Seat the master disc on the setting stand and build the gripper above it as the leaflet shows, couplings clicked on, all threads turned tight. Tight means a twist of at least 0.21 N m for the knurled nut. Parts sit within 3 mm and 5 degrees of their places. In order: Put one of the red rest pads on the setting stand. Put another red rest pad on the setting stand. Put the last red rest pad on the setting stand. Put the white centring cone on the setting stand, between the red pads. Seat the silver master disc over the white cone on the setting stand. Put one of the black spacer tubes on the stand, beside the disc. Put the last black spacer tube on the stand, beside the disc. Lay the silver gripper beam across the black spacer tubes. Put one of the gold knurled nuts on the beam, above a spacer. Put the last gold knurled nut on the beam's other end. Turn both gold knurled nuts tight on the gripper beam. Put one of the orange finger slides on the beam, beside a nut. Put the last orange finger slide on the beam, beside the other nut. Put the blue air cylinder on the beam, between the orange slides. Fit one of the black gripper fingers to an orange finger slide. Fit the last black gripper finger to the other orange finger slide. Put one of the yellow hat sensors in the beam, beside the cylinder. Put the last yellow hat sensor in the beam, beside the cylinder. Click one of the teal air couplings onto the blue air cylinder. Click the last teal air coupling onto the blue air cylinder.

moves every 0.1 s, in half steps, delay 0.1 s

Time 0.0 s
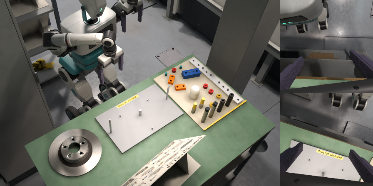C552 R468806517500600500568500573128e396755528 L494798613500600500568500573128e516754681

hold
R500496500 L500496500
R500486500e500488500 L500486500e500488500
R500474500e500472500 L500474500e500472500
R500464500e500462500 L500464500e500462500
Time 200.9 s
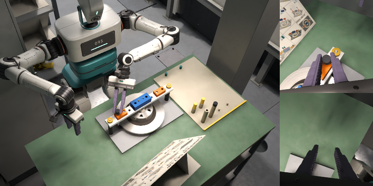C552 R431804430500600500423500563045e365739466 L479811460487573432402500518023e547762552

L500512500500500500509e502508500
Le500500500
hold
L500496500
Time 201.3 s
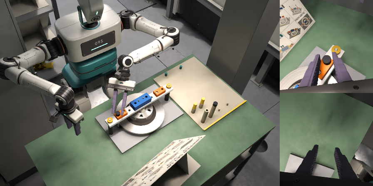C552 R431804430500600500423500563045e365740466 L479813460487572432402500518032e547763552

L500480500
L502464500
L508462502
L522470505
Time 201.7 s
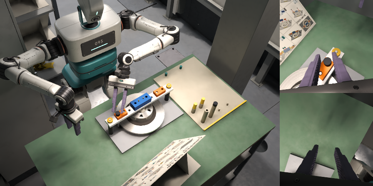C552 R431804430500600500423500563045e365740466 L479808460487572432402500518032e547761552

L554480510502498500500
L583490517502496500500
L599498520502496500500
L601502520502496500504
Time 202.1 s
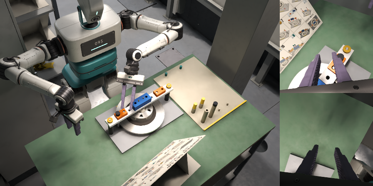C552 R431804430500600500423500563045e365740466 L493804462489573433401500516032e552760560

L603504518502496500500e533510567
L603504520502496500500e527510563
L605504520500496500500e523512563
L603504520500496500500
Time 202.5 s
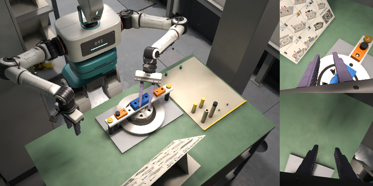C552 R431804430500600500423500563045e365739466 L516805466491574433401500514036e559763574

L603504520502494500500
L603504520
L603504520502496498500
L605504520502496498500
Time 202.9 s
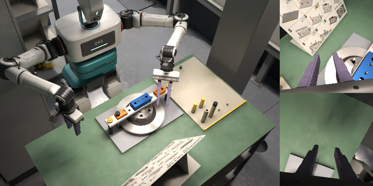C552 R431804430500600500423500563045e365740466 L538806471492574433401499511036e563767586

L605504520502496500500
L603506520502494500500
L603504518
L603504520502496500500e501502514
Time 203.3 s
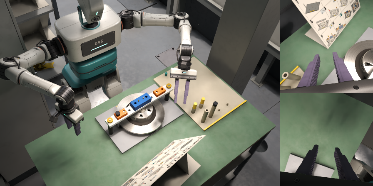C552 R431804430500600500423500563045e365740466 L561807475495575434400499508036e564769593

L603504520502496500500e500498504
L603502520502494498500
L603504520
L603504518500496498500
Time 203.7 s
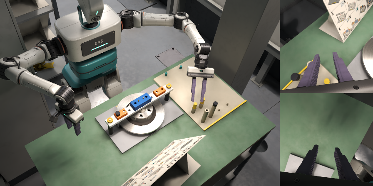C552 R431804430500600500423500563045e365739466 L584807479496576435400499505036e564770594

L603506518500496498500
L597512518502494500500
L573520513
L544524508502496498500
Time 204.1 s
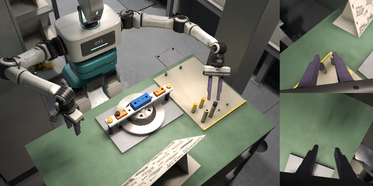C552 R431804430500600500423500563045e365740466 L605809483498576435400499502036e563771587

L522516505
hold
L502500500
hold
L500504500
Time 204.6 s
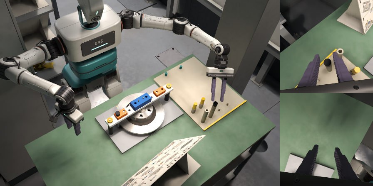C552 R431804430500600500423500563045e365740466 L609812484499577436400500501036e563772585

L500520500
L500538502
L500540502
L500532500
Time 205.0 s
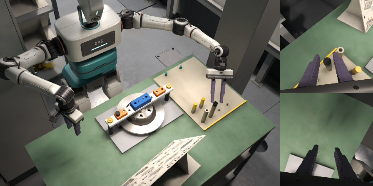C552 R431804430500600500423500563045e365740466 L609816484499577436400500501036e563774585

L500516498
L500506500
hold
L500500500500500500464
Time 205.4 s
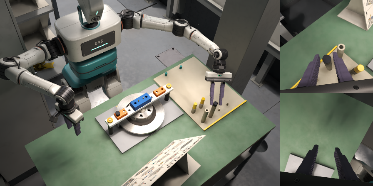C552 R431804430500600500423500563045e365740466 L609821484500577436400500501036e563776586

hold
hold
hold
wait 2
L500496500
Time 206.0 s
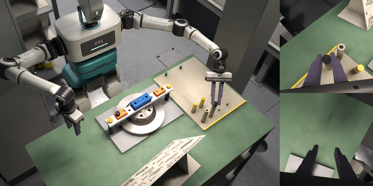C552 R431804430500600500423500563045e365740466 L609821484500577436400500501023e563776586

L500472500
L500444500
L498424500
L500414500
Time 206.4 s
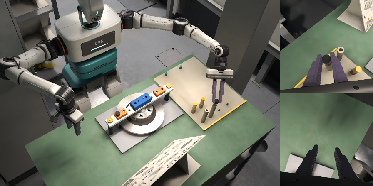C552 R431804430500600500423500563045e365740466 L609813484499577436400500501023e563773585

L500412500
L500416500
L500432500
L496448500
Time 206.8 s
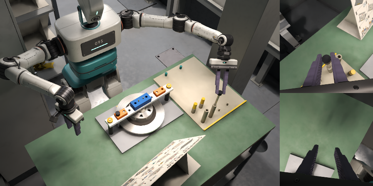C552 R431804430500600500423500563045e365739466 L609795484499577436400500501023e562765581

L480460505500502500500
L458466510500504500500
L431474519498506500500
L409484526498508500500e513504580
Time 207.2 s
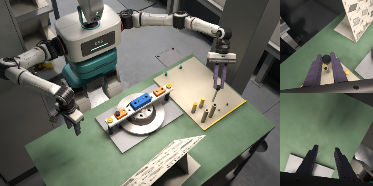C552 R431804430500600500423500563045e365740466 L603786485499577436400501502023e561761583

L397488530500508502500e507502576
L395488528500508502500
L395490528500508502500
L397490528500508502500
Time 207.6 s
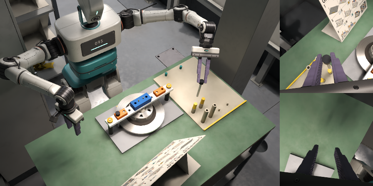C552 R431804430500600500423500563045e365739466 L581784492496576436400501507023e563762599

L397488528500508502500
L395486526500508502500
L395488526500508502500
L397490526502508502500
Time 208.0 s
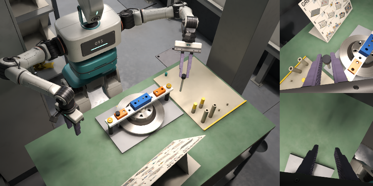C552 R431804430500600500423500563045e365739466 L559781498493576436401501512023e563763608

L403496526500508502500
L415504524500508502500e497496518
L447514514e497494512
L476520505e498500506
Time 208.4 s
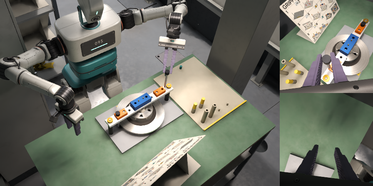C552 R431804430500600500423500563045e365739466 L539781503489576436402500517023e562762612

L492514502e500506504
L498504500500502500500
hold
hold
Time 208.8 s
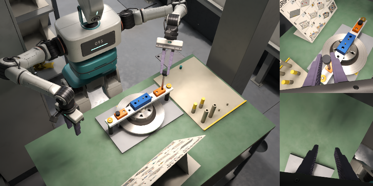C552 R431804430500600500423500563045e365740466 L538784504488577437402500518023e562762613

L502504500
L502510500
L502516502
L500518502
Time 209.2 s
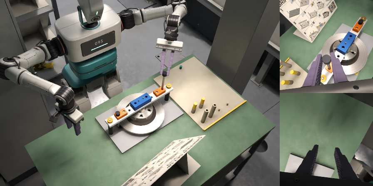C552 R431804430500600500423500563045e365740466 L538786504488577437402500518023e562763614

L500522500
L500524500
L500524500
L500522500
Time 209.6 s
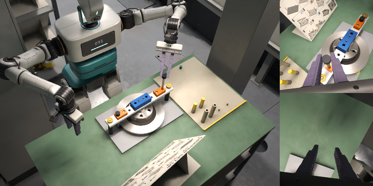C552 R431804430500600500423500563045e365740466 L538791504488577437402500518023e562765615

L500514500
hold
hold
hold
L500524500
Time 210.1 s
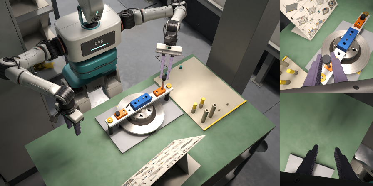C552 R431804430500600500423500563045e365740466 L538793504488577437402500518023e562766616

L500548500
L500560500
L500560502
L500558502
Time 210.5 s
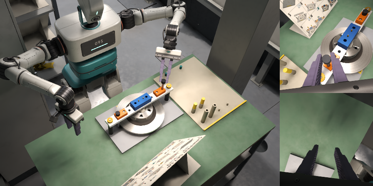C552 R431804430500600500423500563045e365740466 L538802504488577437402500518023e562768617

L500552500
L498538500
L498524500500500500510
L500510500500500500509
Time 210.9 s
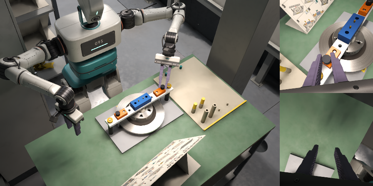C552 R431804430500600500423500563045e365740466 L538813504488577437402500518023e562772619

hold
hold
L500498500
L500480500
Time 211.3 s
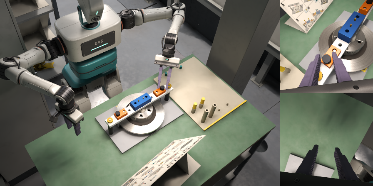C552 R431804430500600500423500563045e365740466 L538814504488577437402500518032e562772619

L502462500
L510462500
L524474499e498486500
L556488496
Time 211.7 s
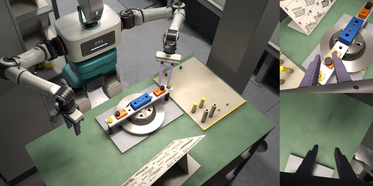C552 R431804430500600500423500563045e365740466 L539808504488577437402500519032e562771619

L586502494
L600514494
L604518494
L602518494
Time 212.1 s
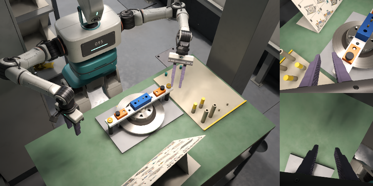C552 R431804430500600500423500563045e365740466 L558809502487577437402499519032e562771619

L602518494
L604518494
L604520494500498498500
L598532494
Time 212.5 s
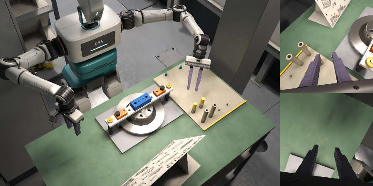C552 R431804430500600500423500563045e365740466 L581812501487577437402499519032e563772614

L588542494
L560548495
L530548499
L510530500
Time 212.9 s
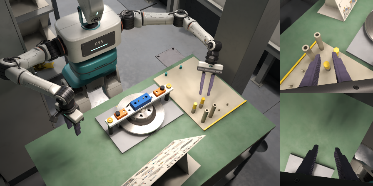C552 R431804430500600500423500563045e365740466 L597823500488577437402500519032e564776605

hold
hold
hold
L500516500
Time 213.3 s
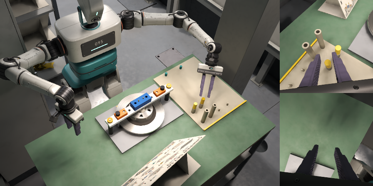C552 R431804430500600500423500563045e365740466 L597824499488577437402500518032e564776605

L500530502
L500536500
L500536500
L500530500e500500500
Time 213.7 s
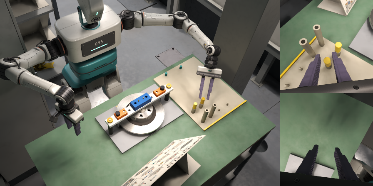C552 R431804430500600500423500563045e365740466 L597830500488577437402500518032e564778606

L500520500e498498502
L500508500
hold
hold
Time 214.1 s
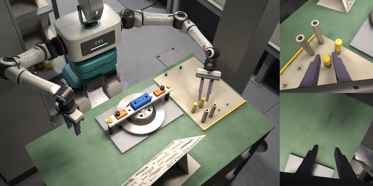C552 R431804430500600500423500563045e365739466 L597834500488577437402500518032e564778606

L500500500500500500468
hold
hold
hold
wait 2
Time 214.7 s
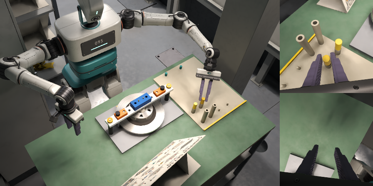C552 R431804430500600500423500563045e365739466 L597834500488577437402500518019e564779606

L500496500
L500476500
L500452500
L500442500
